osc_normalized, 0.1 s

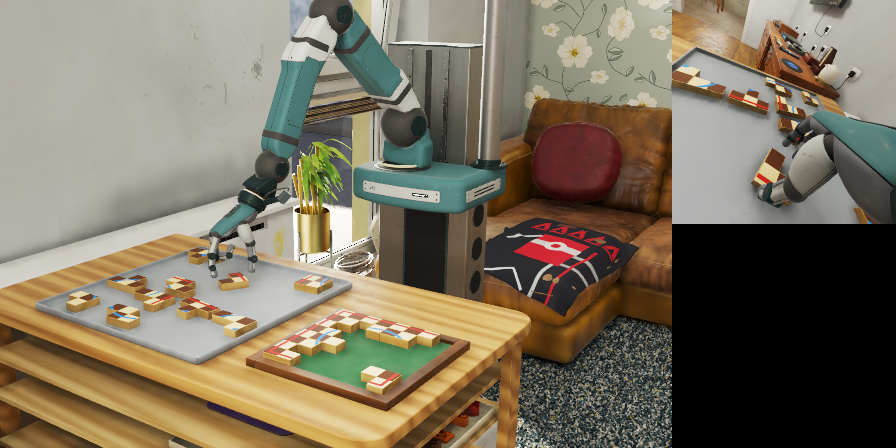R 554 -119 45, 10 17 -98, 86 -51 0, 44, tips 16 6 124, 15 87 126, 6 43 74. Base. Camera 1786 1024 610, -79 -56 -27, -58 82 0

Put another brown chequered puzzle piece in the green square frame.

[0.000, 0.001, -0.013, 0.000, 0.000, 0.000, 0.09, 0.000, 0.000, 0.000, 0.000, 0.000, 0.000, 0.000, 0.000, 0.000, 0.000, 0.000, 0.000]
